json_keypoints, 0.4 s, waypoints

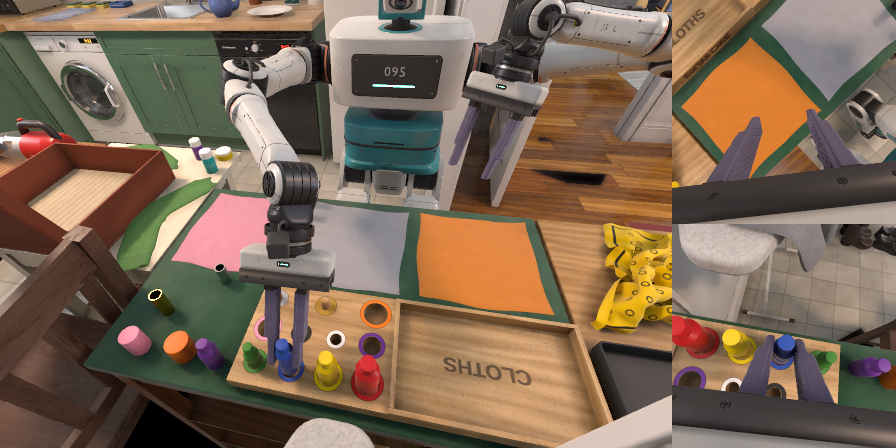R 745 -94 85, 57 3 -82, 6 -100 1, 26. L 332 181 178, 28 -19 -94, -56 -83 0, 62. Base. Camera 913 46 553, -69 -19 -70, -22 97 -5
{"right": {"points": [676.5, -96.8, 183.5, 743.5, -70.4, 84.7, 746.2, -116.7, 85.1]}, "left": {"points": [297.7, 203.4, 291.0, 308.5, 146.7, 178.1, 354.9, 214.4, 178.4]}, "base": [0.0, 0.0, 0.000]}

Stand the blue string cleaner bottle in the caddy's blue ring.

{"right": {"points": [676.6, -97.1, 176.7, 743.8, -74.2, 78.2, 746.0, -111.7, 78.1]}, "base": [0.0, -0.1, 0.000]}
